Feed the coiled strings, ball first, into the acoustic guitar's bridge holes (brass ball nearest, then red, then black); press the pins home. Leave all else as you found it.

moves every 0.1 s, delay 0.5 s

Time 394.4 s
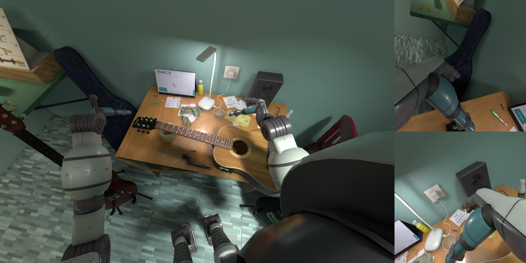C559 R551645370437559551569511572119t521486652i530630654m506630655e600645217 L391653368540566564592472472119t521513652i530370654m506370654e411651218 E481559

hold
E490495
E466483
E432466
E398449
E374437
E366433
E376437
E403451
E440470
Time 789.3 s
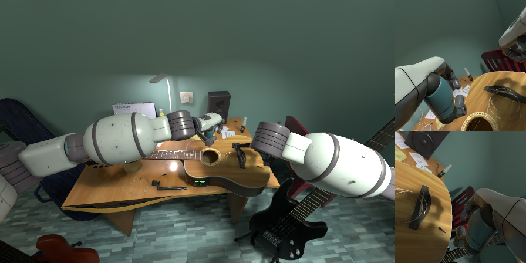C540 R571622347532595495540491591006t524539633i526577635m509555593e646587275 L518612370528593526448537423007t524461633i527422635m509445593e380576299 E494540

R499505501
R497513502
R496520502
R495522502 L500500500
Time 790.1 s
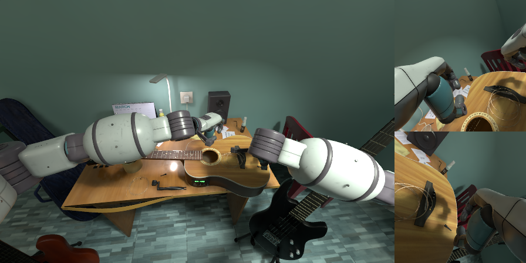C540 R570627347532595495541492591006t524539633i526577635m509555593e645589275 L518612370528592526448537423007t524461633i527422635m509445593e380576299 E494540

R500508500
hold
hold
hold
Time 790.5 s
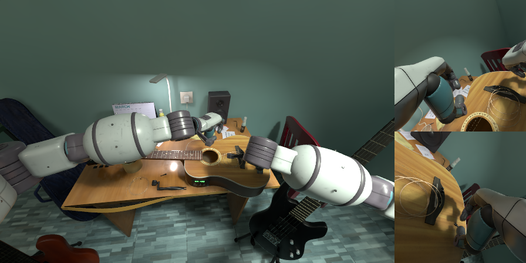C540 R568636347532595495541492591006t524539633i526577635m509555593e644593274 L518612370528593526448537423007t524461633i527422635m509445593e380575299 E494540

hold
Rt501499501
Rt501503501i500497501
Rt501504501i501495501
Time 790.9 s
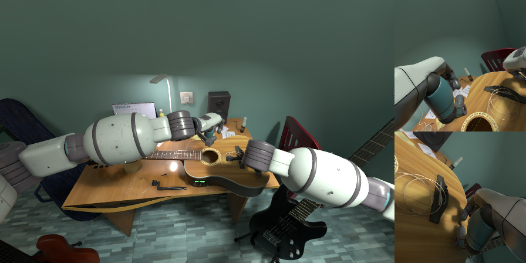C540 R568639348532595495540492591005t524540633i526577635m509555593e644594274 L518612370528592526448537423007t524461633i527422635m509445593e380576299 E494540

hold
Rt500503500i500495500
Rt500503500i500495500
Ri500495500
Rt500503500i500495500
Rt500503500i500496500
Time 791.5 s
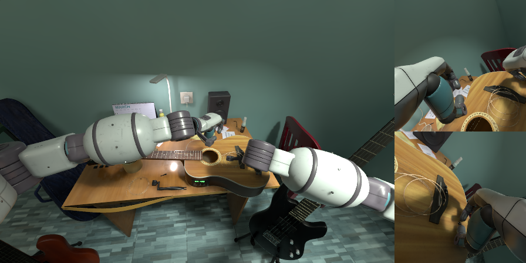C540 R568639348531595495540491591002t524543633i527575636m509555593e644593274 L518612370528592526448537423007t524461633i527422635m509445593e380576299 E494540

Rt500504500i500496501
Rt501500500
Rt500501499i500499500m500500499
Rt501502498i501498498m500499496
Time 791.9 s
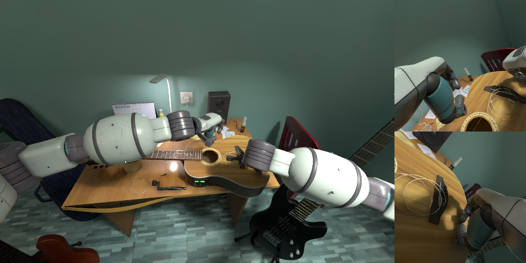C540 R568639348531595495540491591000t524546633i527570635m509555593e644593274 L518612370528592526448537423007t524461633i527422635m509445593e380576299 E494540

hold
Rt501503498i501497499m500500496
Rt500503499m500500496
Rm500500496
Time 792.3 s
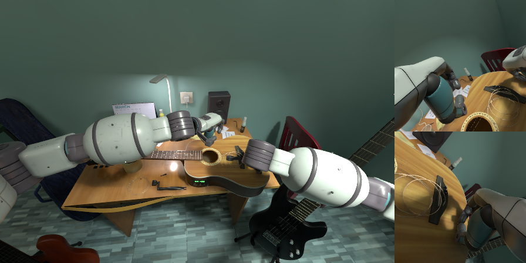C540 R568639348531595495540491591000t524547634i527568635m509555593e644593274 L518612370528592526448537423007t524461633i527422635m509445593e380576299 E494540

Rm500500496
hold
R500500499m500500496
R500496500
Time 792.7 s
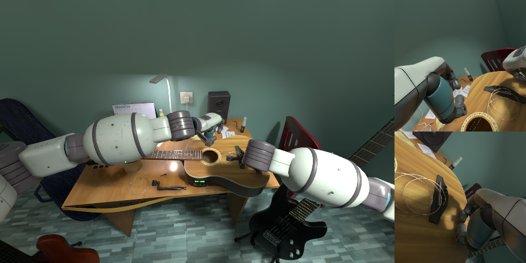C540 R568639348531595495540491591000t524548633i528568634m509554589e644594274 L518612370528592526448537423007t524461633i527422635m509445593e380576299 E494540

R500491500500500500500
R500485501t501502499i500497499m500501499
R500475500t501501499i500498499m500501501
R500470500m500500502
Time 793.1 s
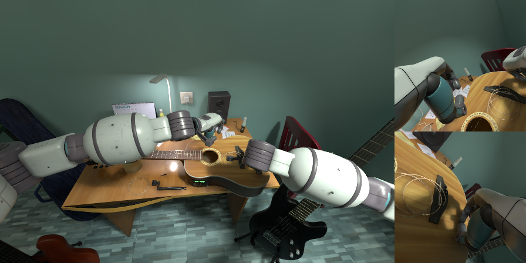C540 R568639348531595495540491591000t524548633i528568634m509554584e644593274 L518612370528592526448537423007t524461633i527422635m509445593e380576299 E494540

R500478500m500500503
hold
hold
hold
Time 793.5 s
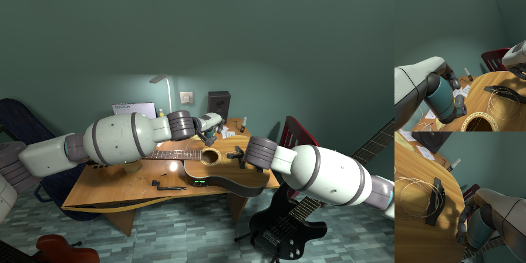C540 R568635348531595495540491591000t524548633i528568635m509555581e644593274 L518612370528592526448537423007t524461633i527422635m509445593e380576299 E494540

R499500500500500501500
R498498501501499507500
R496496503503497514500e517488483
R496495504504496518500
R495495503504496520500
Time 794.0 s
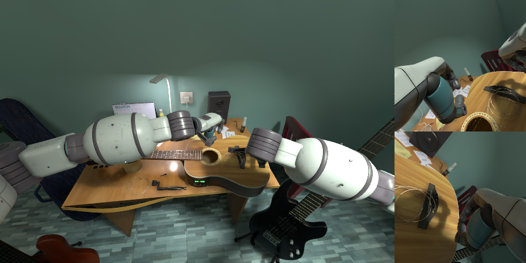C540 R568628348531595495540491591000t524547633i528568635m509555584e644591276 L518612370528593526448537423007t524461633i527422635m509445593e380576299 E494540

R495495503504496520500t500503499m500500501
R495496504504496520500
R495496504504496520500i500498499m500500499
R495496504504495521500t501503499i500497499m500500498
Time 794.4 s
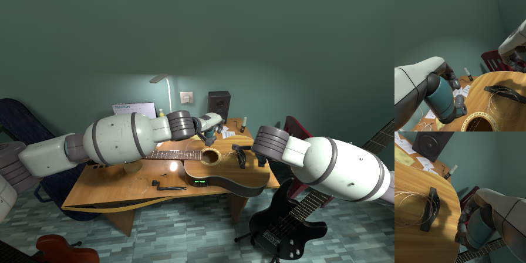C540 R566627349520598498539494592000t524547633i528567635m509555584e647589273 L518612370528592525448537423007t524461633i527422635m509445593e380575299 E494540

R495496504504495521500m500500497
R495497504504496521500
R495497504504496520500m500500498
R495497505505496520500
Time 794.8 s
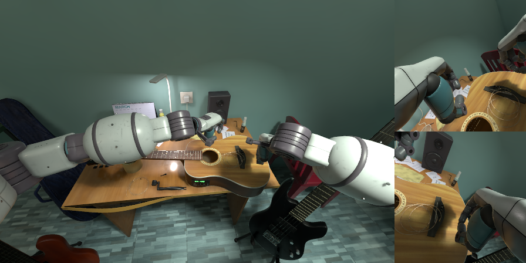C540 R564626350497600502535499594000t524547633i528568635m509555585e655582263 L518611370528592526448537423007t524461633i527422635m509445593e379576299 E494540

R495498504505496520500
R495498504504496521500
R495498504504496521500
R494498505504496520500 L504501500501500501500
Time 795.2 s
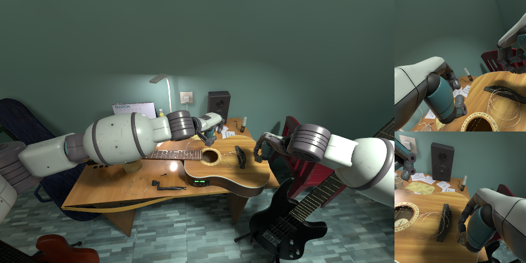C540 R560624352470595506529503596000t524547633i528567635m509555582e662574253 L518611370528592526448537423007t524461633i527422635m509445593e379576299 E494540

R494499505504496520500 L522504500506503503500
R494499505504496520500 L542507500512507505500
R495500505504496521500 L554508500515509506500e541514520
R496501505504496520500 L555508501515509506500e542511519
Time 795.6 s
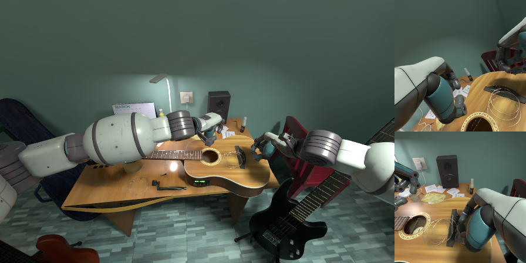C540 R557622354443582508522505597000t524547633i528567635m509555581e666565245 L518612370528592526448537423007t524461633i527422635m509445593e379576299 E494540

R497504504503497516500 L548507500514508505500e538509516
R497505502502498512500 L541506500512507504500
R497508502501499509500e498496509 L534505500510506503500
R498511502501500505500t500502499i500499499m500500501e498500508 L521503500506504502500
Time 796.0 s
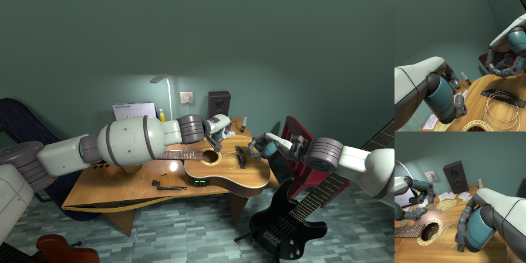C540 R554621355426566508516506599000t524547633i528567635m509555581e668563242 L526613371526591531443541428007t524461633i527422635m509445593e386578302 E494540

R500517502m500500503 L508502499
R499522500
R500521500m500500503e496513501
R500514500e497511500
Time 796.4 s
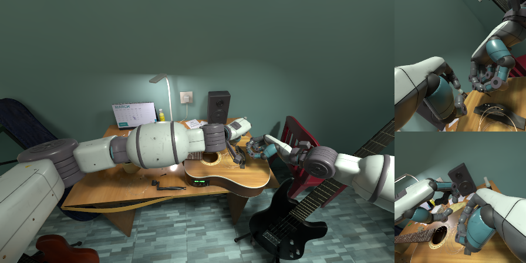C540 R551622356412546506509505599000t524547633i528567635m509555581e667563243 L547615372524585546432549446007t524461633i527422635m509445593e401582309 E494540

R501507500
hold
R501500500 L500500500
hold
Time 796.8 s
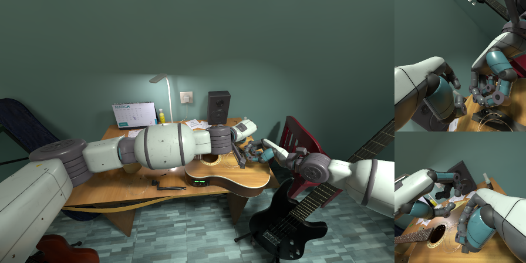C540 R550627357410544507509504599000t524547633i528568635m509555583e666565245 L551616371524584549430549449007t524461633i527422635m509445593e406583310 E494540

hold
L495506507498505499500
L490513513495511497500
L486516518493514496500
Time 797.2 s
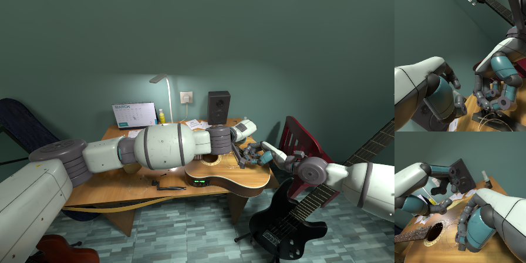C540 R550631357410544507510504599000t524547633i528568635m509555585e665568246 L551616372524584549430550449007t524461633i527422635m509445593e406583310 E494540

L486516518492515495500
L487514517492515495500
L488515517492514495500
L489515517492514496500
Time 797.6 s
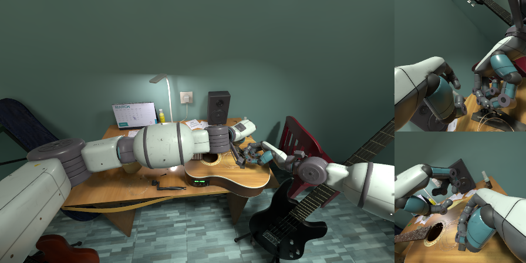C540 R550631357410544507510504599000t524547633i528568635m509555585e665567246 L551617372525584548429549450007t524461633i527422635m509445593e405582311 E494540

L488514517493513496500
L490506514495509498500
L494503506
hold
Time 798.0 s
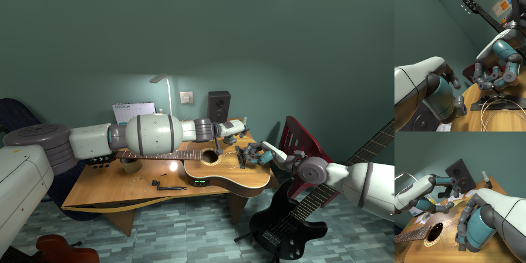C540 R550631357410544507510504599000t524547633i528568635m509555585e665567245 L546624379539587531422549461007t524461633i527422635m509445593e399570312 E494540

hold
L500499500500500500500
R500502499e500504497
R501505498e499511493
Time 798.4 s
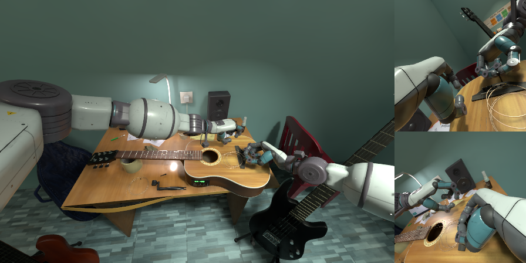C540 R550631357410544507510504599000t524547633i528568635m509555585e665567245 L542629384547586518419550469007t524461633i527422635m509445593e406546318 E494540

R502505497e499513491
R502503498e500507494
Re500502498
hold
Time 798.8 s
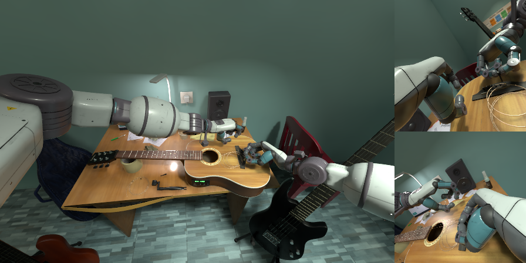C540 R550631357410544507510504599000t524547633i528568635m509555585e665567246 L542629384547587518419550469007t524461633i527422635m509445593e408543319 E494540

hold
R500502500t501503499i501498499
R501502499t501504498i501496498m500500498
R501503499t501505498m500500497
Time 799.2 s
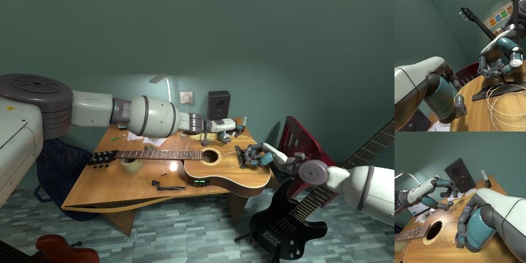C540 R551632356410544507510504599000t524547633i528568635m509555585e665571243 L542629384547587518419550469007t524461633i527422635m509445593e408543319 E494540

R501504500m500500496
Rm500500497
Rm500501497
hold
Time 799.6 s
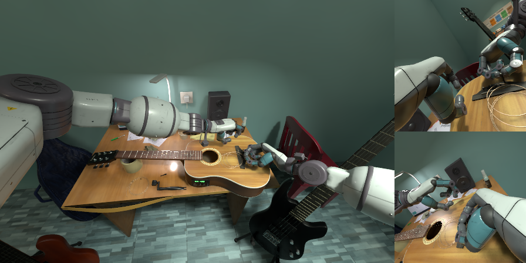C540 R551633356410544507510504599000t524547633i528568635m509555585e665571243 L542629384547587518419550469007t524461633i527422635m509445593e408543319 E494540

hold
R500501500
R500503500
R500504500
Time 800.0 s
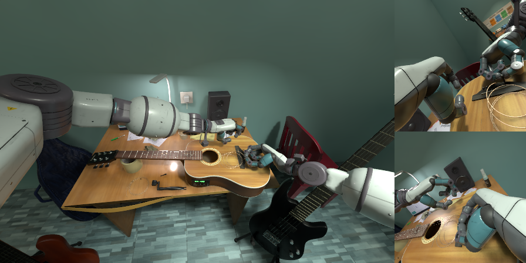C540 R551634356410544507510504599000t524547633i528568635m509555581e665573242 L542629384547587518419550469007t524461633i527422635m509445593e408543319 E494540

R500503500
R500502500e499503500
Re500502499
Re500501500
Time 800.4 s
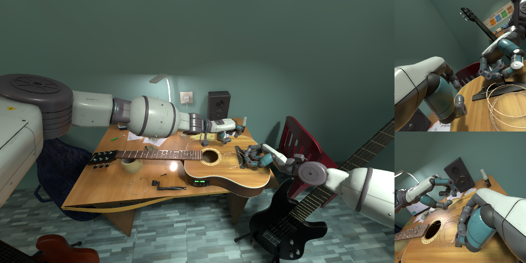C540 R551634356410544507510504599000t524548633i528568635m509556579e665573242 L542629384547587518419550469007t524461633i527422635m509445593e408543319 E494540

Rt501506497i501494497
Rt501507497
Rt501506497m500500499
Rt501505498i501496498
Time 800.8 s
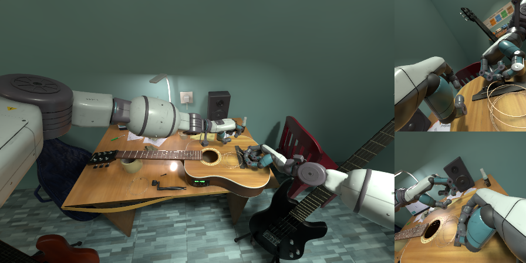C540 R551635356410544507510504599000t524548633i528568635m509556579e664575242 L542629384547587518419550469007t524461633i527422635m509445593e408543319 E494540

hold
hold
R499501500
hold
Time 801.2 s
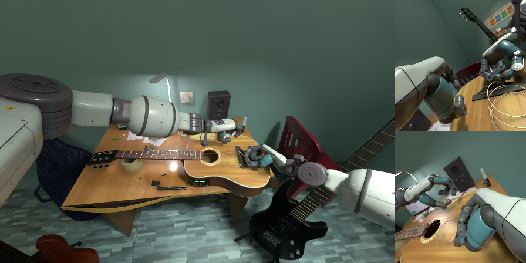C540 R551635356410544507510504599000t524548633i528567635m509556579e664575242 L542629384547587518419550469007t524461633i527422635m509445593e408543319 E494540

R500501500t500505497i500495498
Rt500507496i500494497
Rt501508496i501493497
Rt501509495i501492496
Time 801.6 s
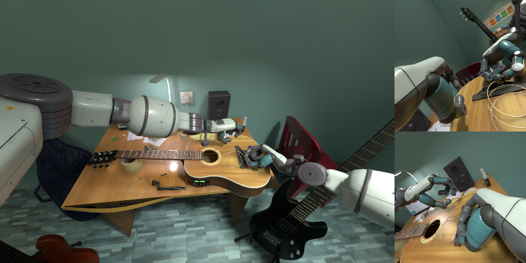C540 R551635356410544507510504599000t525548633i528568635m509556578e664575242 L542629384547587518419550469007t524461633i527422635m509445593e408543319 E494540

Rt501510495i502491496
Rt501511494i502490495
hold
Rt501507495i501494496m500499504
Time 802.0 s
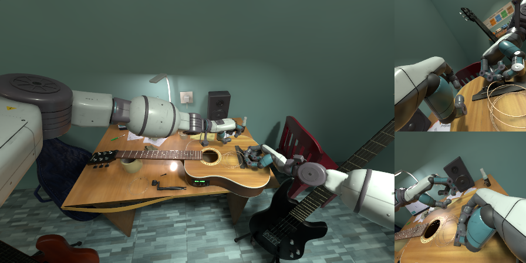C540 R551635356410544507510504599000t524548633i528567635m509556578e664575242 L542629384547587518419550469007t524461633i527422635m509445593e408543319 E494540

Rt500499498i499502499m500498509
Rt500494500i499507500m500501510
Rt499493500i498508501m500500511
Ri499507501
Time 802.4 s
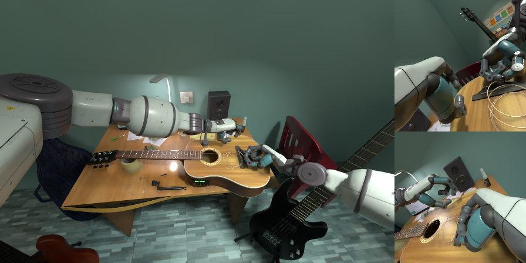C540 R551635356410544507510504599000t525548634i528567635m509556578e664575242 L542629384547587518419550469007t524461633i527422635m509445593e408543319 E494540

hold
Ri500501500
Rt501500500
hold
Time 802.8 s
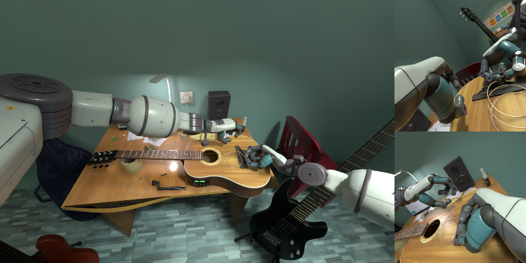C540 R551635356410544507510504599000t525545633i527571635m509555587e664575242 L542629384547587518419550469007t524461633i527422635m509445593e408543319 E494540

Rt500501500
R503498500
R505494500
R504490499
R501486500
R495490501e502484509
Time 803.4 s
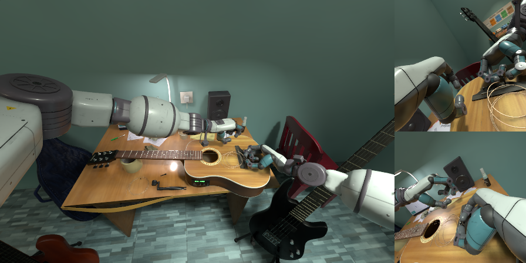C540 R551635356410544507510504599004t524541633i527576635m509554593e664575242 L542629384547587518419550469007t524461633i527422635m509445593e408543319 E494540

R491494501e501484513
R492498500500500501500
hold
hold
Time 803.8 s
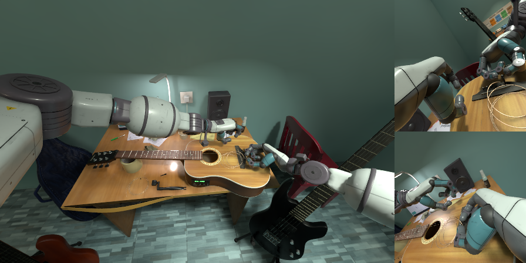C540 R552633356410544507510504599004t524541633i527576635m509554593e665574240 L542629384547587518419550469007t524461633i527422635m509445593e407543319 E494540

hold
hold
Rt500503500i500497500
Rt500504500i500495500
